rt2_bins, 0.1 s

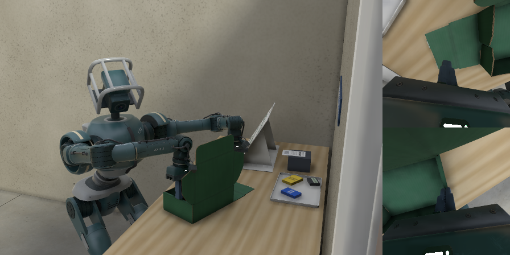R 447 -15 91, 2 -12 -99, -1 -99 12, 0. L 445 338 102, 2 2 -100, -50 -87 -3, 0. Base. Camera 1428 -951 768, -67 69 -28, 72 70 -1

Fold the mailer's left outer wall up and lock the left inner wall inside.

0 128 128 128 128 128 128 243 128 141 124 130 127 152 255 128 128 128
